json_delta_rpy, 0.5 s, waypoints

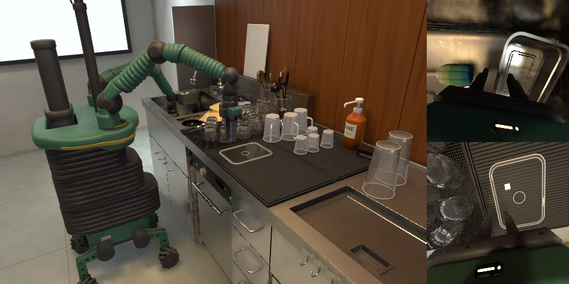R 492 -508 323, 0 0 -100, 3 -100 0, 30. L 533 406 35, 2 13 -99, 18 98 13, 50. Base. Camera -88 -1542 835, 40 82 -41, 89 -45 -4

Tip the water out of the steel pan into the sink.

{"right": {"position": {"x": -99.6, "y": 31.9, "z": 64.1}, "rotation": {"roll": 0.3, "pitch": -0.4, "yaw": 18.4}}, "left": {"position": {"x": -1.1, "y": 0.6, "z": -0.1}, "rotation": {"roll": 0.2, "pitch": -0.3, "yaw": 0.0}, "grip": 0.00}}
